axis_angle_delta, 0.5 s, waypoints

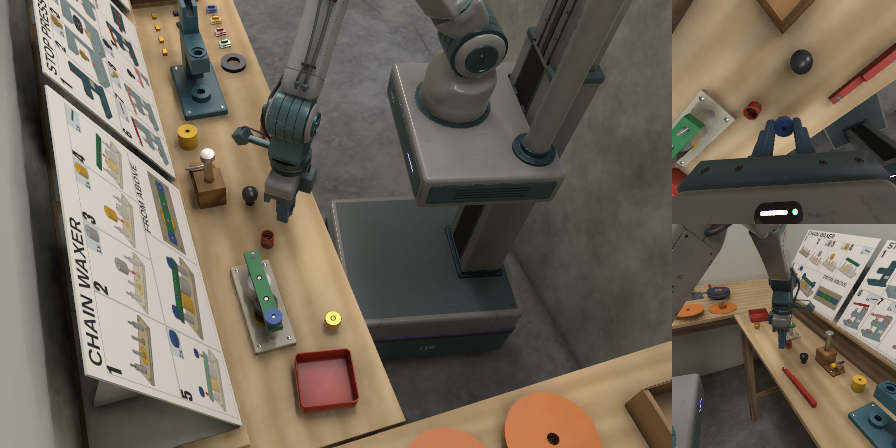R 444 286 53, 0 1 -100, -42 -91 -1, 25. Camera 552 1019 996, -16 -58 -79, -99 13 10

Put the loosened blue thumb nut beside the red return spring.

position: -0.3 -0.5 -4.2; rotation: -0.02 -0.01 -1.00 12.9; gripper: 0.0
